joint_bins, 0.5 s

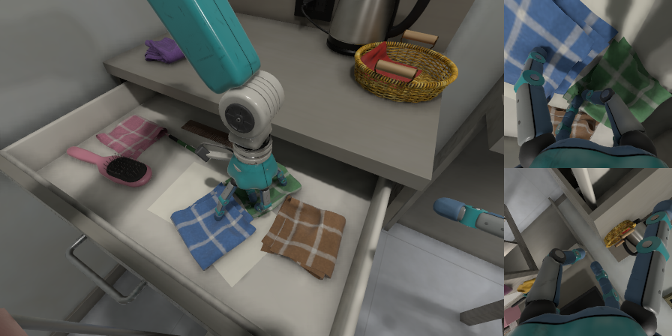R joints 40 44 -83 142 -10 -93 84, 345 -130 238, 77 18 -61, 59 15 79, 16, tips 0 -15 123, 96 0 109, 0 15 123, -96 0 108. L joints 75 29 -124 88 74 -36 -30, 373 180 15, -1 -1 -100, 44 90 -1, 2, tips 0 -3 118, 76 0 122, 0 -19 124, -75 0 122. Torso joints 451. Base. Head 31 49. Camera 143 41 411, 56 34 -75, 52 -85 0

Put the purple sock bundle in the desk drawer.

128 128 128 128 128 128 128 33 128 128 128 128 128 128 128 128 128 128 128 128 133 132 129 138 126 125 133 11 128 128 128 128 128 128 128 126 128 128 128 128 128 128 128 128 128 128
